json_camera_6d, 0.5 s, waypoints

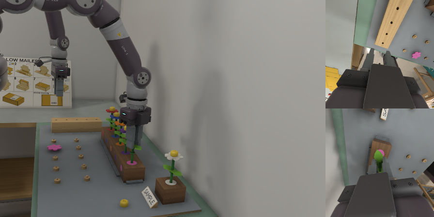R -96 115 989, -10 96 25, -69 11 -71, 18. L -469 -71 1354, -10 97 24, 51 26 -82, 33. Base. Camera 491, 10 -96 -25
{"right": {"position": [-0.096, 0.115, 0.989], "rotation": [0.715, 0.240, -0.657, -0.693, 0.114, -0.712], "gripper": 0.018}, "left": {"position": [-0.469, -0.071, 1.354], "rotation": [0.854, -0.038, 0.518, 0.510, 0.258, -0.821], "gripper": 0.033}, "base": [0.000, 0.000, 0.000]}

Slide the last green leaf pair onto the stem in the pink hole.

{"right": {"position": [-0.098, 0.127, 0.992], "rotation": [0.715, 0.239, -0.657, -0.693, 0.115, -0.712], "gripper": 0.000}, "left": {"position": [-0.469, -0.071, 1.354], "rotation": [0.854, -0.038, 0.518, 0.510, 0.258, -0.821], "gripper": 0.033}, "base": [0.000, 0.000, 0.000]}
